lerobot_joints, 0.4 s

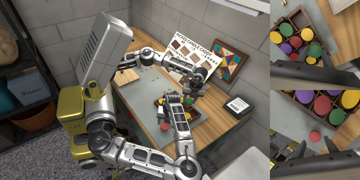R joints 95 36 -91 116 -85 90 16, 373 -101 86, 0 0 -100, 89 -45 0, 62. L joints 102 -2 -107 46 -70 87 -71, 556 -2 110, 0 0 -100, 89 -45 0, 46. Torso joints 357. Base. Camera 117 -467 818, 15 65 -74, 97 -23 -1
{"right_j1.pos": 95.0, "right_j2.pos": 36.0, "right_j3.pos": -90.8, "right_j4.pos": 115.6, "right_j5.pos": -85.4, "right_j6.pos": 90.1, "right_j7.pos": 16.1, "right_grip.pos": 56, "left_j1.pos": 102.3, "left_j2.pos": -2.3, "left_j3.pos": -106.5, "left_j4.pos": 45.9, "left_j5.pos": -69.6, "left_j6.pos": 86.6, "left_j7.pos": -71.0, "left_grip.pos": 42, "t1.pos": 356.6, "forward.pos": 0.0, "left.pos": 0.0, "turn_left.pos": 0.0}

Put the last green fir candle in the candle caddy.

{"right_j1.pos": 95.0, "right_j2.pos": 36.0, "right_j3.pos": -90.8, "right_j4.pos": 115.7, "right_j5.pos": -85.4, "right_j6.pos": 90.1, "right_j7.pos": 16.1, "right_grip.pos": 56, "left_j1.pos": 99.2, "left_j2.pos": -2.3, "left_j3.pos": -109.8, "left_j4.pos": 47.1, "left_j5.pos": -69.6, "left_j6.pos": 81.9, "left_j7.pos": -70.5, "left_grip.pos": 33, "t1.pos": 356.6, "forward.pos": -0.1, "left.pos": 0.0, "turn_left.pos": 0.0}
